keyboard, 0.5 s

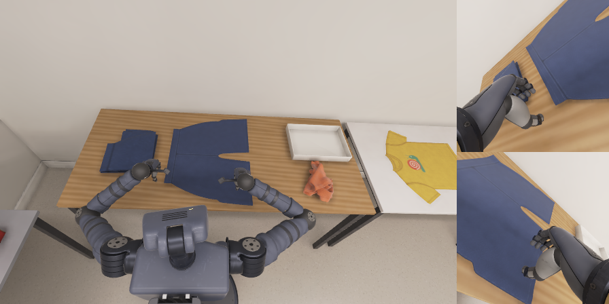R 115 1056 593, 0 100 0, -1 0 100, 52, tips 15 14 124, 21 80 125, 4 80 125, -12 81 122, -27 83 109. L -298 1061 629, 0 100 0, 1 0 -100, 51, tips 15 -14 124, 21 -80 125, 4 -80 125, -12 -81 122, -27 -82 109. Base. Camera 1152, 5 80 60, 100 -7 0

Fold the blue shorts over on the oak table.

R> d37 f39 s31 L> d36 f37 w22
